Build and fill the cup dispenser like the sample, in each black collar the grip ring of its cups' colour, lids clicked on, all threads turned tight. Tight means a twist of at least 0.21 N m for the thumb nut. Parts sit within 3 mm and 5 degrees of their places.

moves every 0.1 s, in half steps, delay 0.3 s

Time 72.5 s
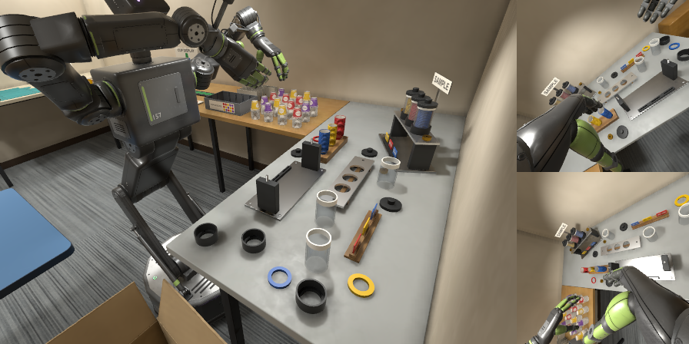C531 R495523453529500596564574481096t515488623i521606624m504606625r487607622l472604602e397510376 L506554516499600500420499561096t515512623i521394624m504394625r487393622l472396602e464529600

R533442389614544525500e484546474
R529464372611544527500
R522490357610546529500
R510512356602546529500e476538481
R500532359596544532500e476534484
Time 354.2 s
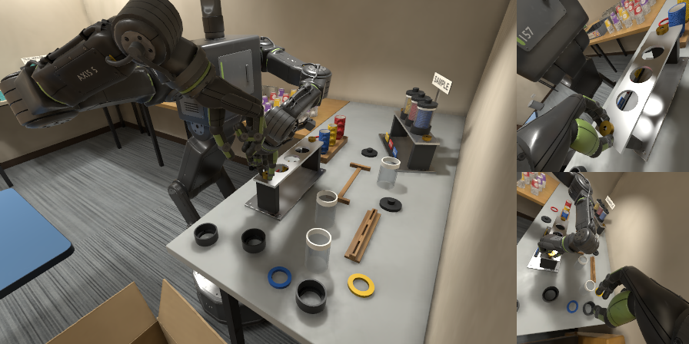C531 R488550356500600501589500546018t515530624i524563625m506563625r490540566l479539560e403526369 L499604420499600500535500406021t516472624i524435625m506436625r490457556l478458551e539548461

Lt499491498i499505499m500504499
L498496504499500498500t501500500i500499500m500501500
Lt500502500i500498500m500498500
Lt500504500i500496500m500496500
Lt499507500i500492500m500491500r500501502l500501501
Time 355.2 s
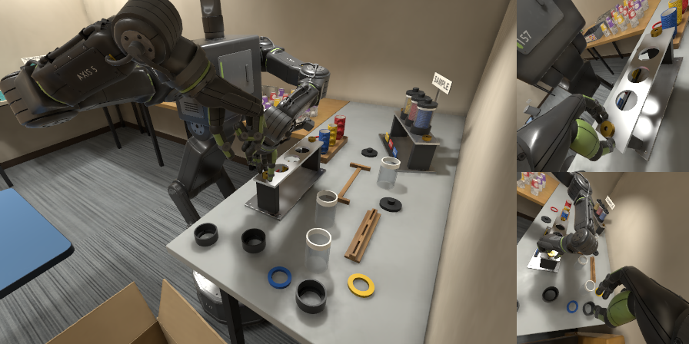C531 R488550356500600501589500546018t515530624i524563625m506563625r490540566l479539560e403525369 L499603420500600500535500406039t516481624i524426625m506427625r490460559l478460554e539548460

L501498504500404500500l500499503e563514544
L503498503500392500500r500500502l500500502
L501498502498390501500r500500501
R498498504 L500498503498392501500r500500501e570512572
L500496503500392500500
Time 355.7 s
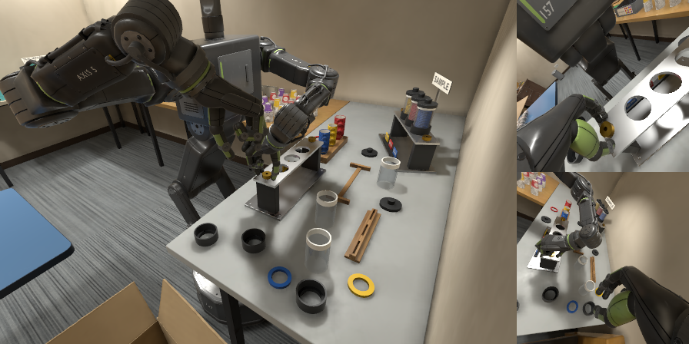C531 R488550356500600501589500546018t515530624i524563625m506563625r490540566l479539560e403525369 L499603421501600500577500436039t515481624i524426625m506426625r490460565l479461559e547551466

L500496503499394498500
L500498503498402501500
L500498503497412503500
L498498504498416501500e519492529
L498498504500418500500e507512518
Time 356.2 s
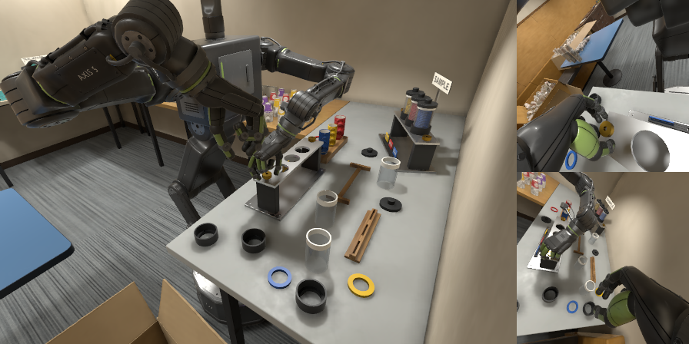C531 R488550356500600501589500546018t515530624i524563625m506563625r490540566l479539560e403526369 L499603421501600500593499537039t515481624i524426625m506426625r490460566l478461560e567551488

L498498501500418500500e496534508
L498498501500414500500
L500500503500406500500
L500498503499398498500
L498498501499392498500
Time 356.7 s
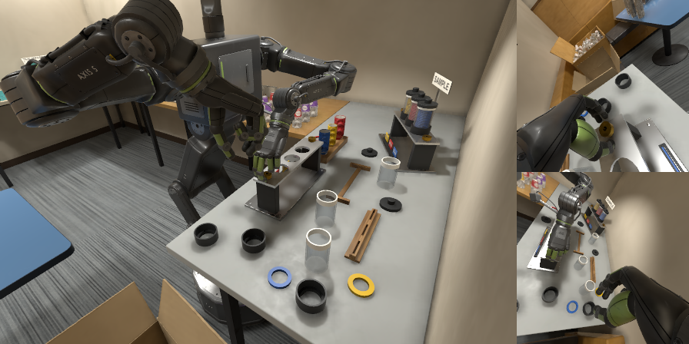C531 R488550356500600501589500546018t515530624i524563625m506563625r490540566l479539560e403526369 L499603421500600501540499592039t515481624i524426625m506426625r490460566l478461560e568555492

L498498501499390498500
L500500503500396497500
L500500503502406499500e425528440
L498498504502420499500e448462434
L499498506502444499500e477434447
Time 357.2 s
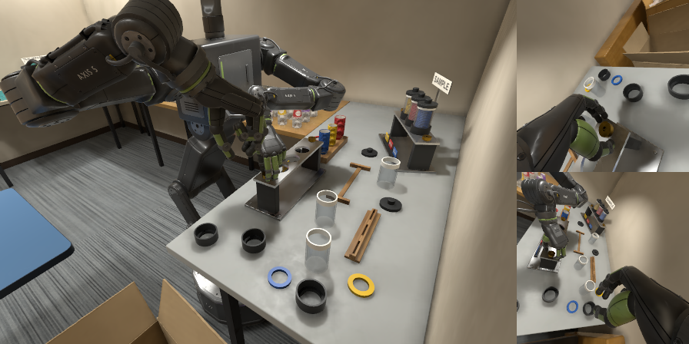C531 R488550356500600501589500546018t515530624i524563625m506563625r490540566l479539560e403525369 L499603420499600500447500585039t515481624i524426625m506426625r490460566l478461560e553567478

L503496503
hold
L500498503500500500500
L500498503t500498500i500502500m500503500
Lt500495500i500505500m500505500
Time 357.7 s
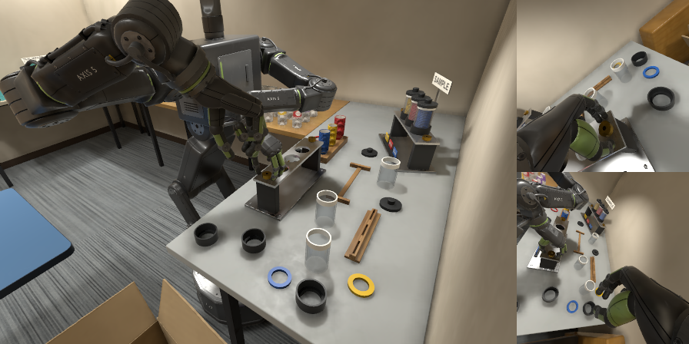C531 R488550356500600501589500546018t515530624i524563625m506563625r490540566l479539560e403525369 L499603421500600500417500556039t515481624i524426625m506426625r490460566l478461560e547560469

Lm500505500
Lt500495500i500505500m500505500
Lt500496500i500505500m500505500
Lt500496500i500505500m500505500
Lt500496500i500505500m500501500
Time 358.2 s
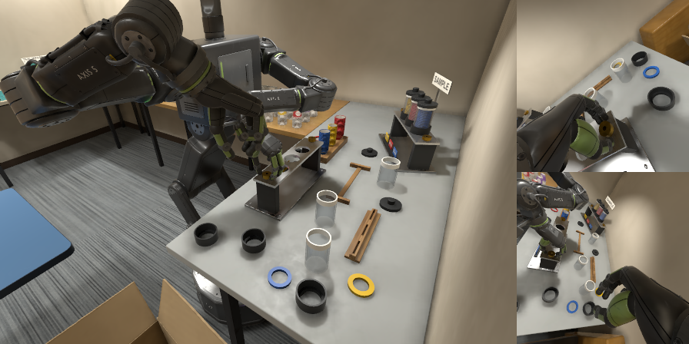C531 R488550356500600501589500546018t515530624i524563625m506563625r490540566l479539560e403525369 L499603421500600500417500556030t515476624i524431625m506431625r490460566l478461560e547560469

Lt500499499i500501499m500502499
Lt500491498i499504499m500505498r500500499l501499499
Lt501484495i499508497m500509496r500500497l501500497
Lt501480494i499510497m500510496
L500498503500528500500r500500497l501500497
L500498503500566500500i498510497m499510496r500500497l501500497e548484533
L500496503500592500500t502482495e563498557
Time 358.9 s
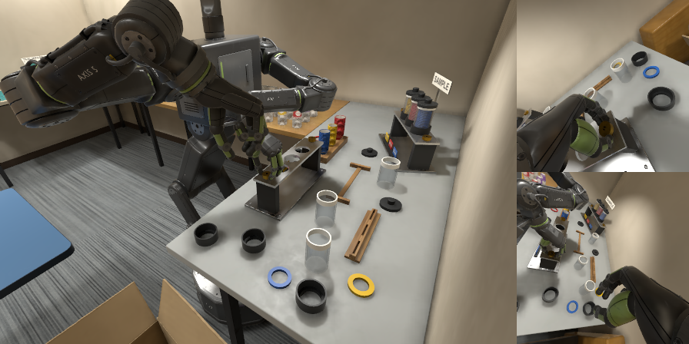C531 R488550356500600501589500546018t515530624i524563625m506563625r490540566l479539560e403525369 L499603421500600500417500557022t515472624i524435625m506434625r490460564l479461558e547560469

L500496503500604500500r500500497l500500498e564508571
L501498502498608501500r500500497l500500498
L501496502498608501500
L498496501498602501500m501509497r500499498l500499498
L498496501500596500500
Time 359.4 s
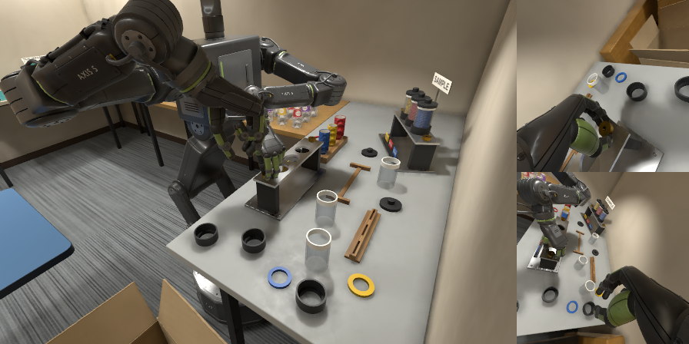C531 R488550356500600501589500546018t515530624i524563625m506563625r490540566l479539560e403525369 L499604421500600501465499594021t516472624i523435625m505435625r490460560l479461555e559559480

L498496501498590501500
L498496501498580501500t500481494r499499499l500499499
L498494501498576501500
L498496501498576501500
L498496501498582501500t499481494i499509498r500499499l500499499
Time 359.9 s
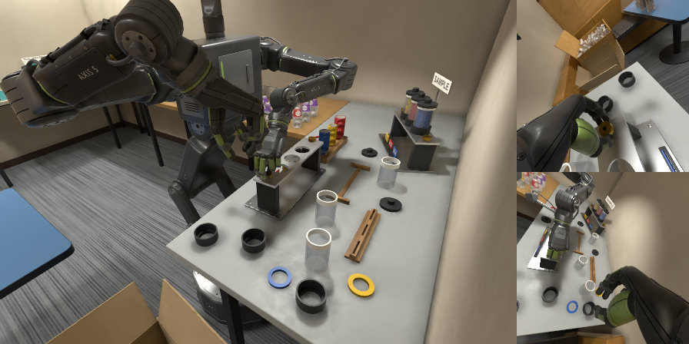C531 R488550356500600501589500546018t515530624i524563625m506563625r490540566l479539560e403526369 L499604421501600501554499584022t517472624i523435625m506436625r491459558l479460552e569549491

L498496501500592500500e464536457
L498496501503604500500
L498496504501608502500
L498496504500610500500
L498496504500610500500e425486425
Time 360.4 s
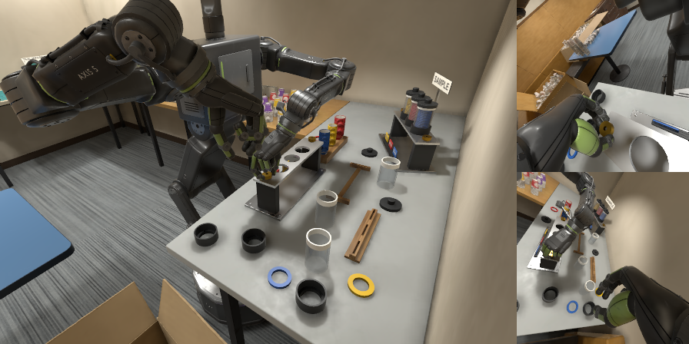C531 R488550356500600500589500546018t515530624i524563625m506563625r490540566l479539560e403526369 L499604421501600500599499515021t517472624i524435625m507436625r490458556l478458551e562552482

L497496505502610499500
L497496505500610497500
L497496505500598497500e428476448
L498494504502558499500
hold
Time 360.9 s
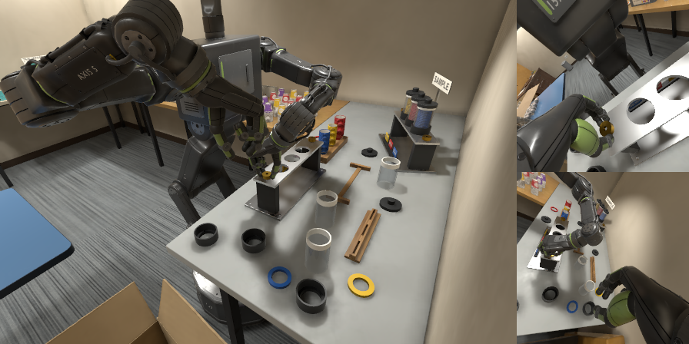C531 R488550356500600501589500546018t515530624i524563625m506563625r490540566l479539560e403525369 L499604420499600500565500424021t517472624i524435625m507436625r490458556l478458551e544550464

hold
L498496504
Lt498488497i499506498m500506498r500499500
Lt500497500i500502500m500501500r500499500
Lt500502500i500498500m500498500r500501500
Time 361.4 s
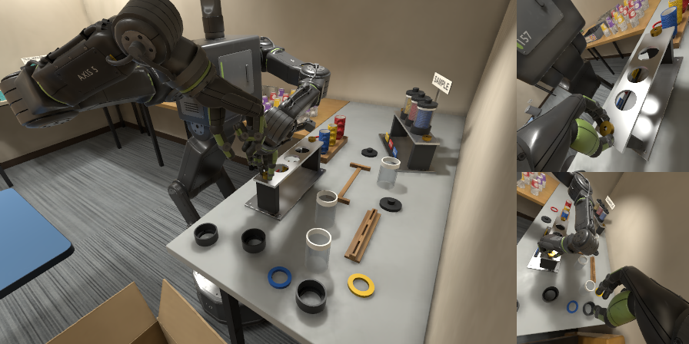C531 R488550356500600501589500546018t515530624i524563625m506563625r490540566l479539560e403526369 L499604420499600500535501406022t517472624i524435626m507436625r490458556l478458551e539548460

Lt500503500i500496500m500496500r500501500
Lt499506499i500493499m500493499r500501501l500500501
Lt498508500i499492500m500492500r500501504l500501503
L501498504t498505500i499495500l501503504
Lr500501507l500501504
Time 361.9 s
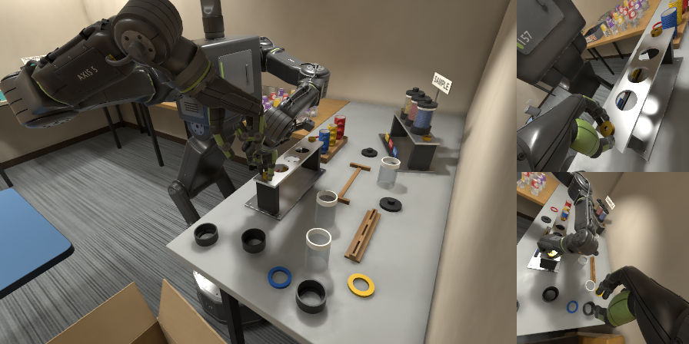C531 R488550356500600501589500546018t515530624i524563625m506563625r490540566l479539560e403526369 L499603420500600501535501406028t517475624i524432626m507433626r490458556l478458551e539548460

L501498504499486498500l500501502
L500498503499446498500r500500504l500500502
L501500504500410500500r500500502e559518542
L503500503498394501500r500500502l501500502
L503498503498392501500
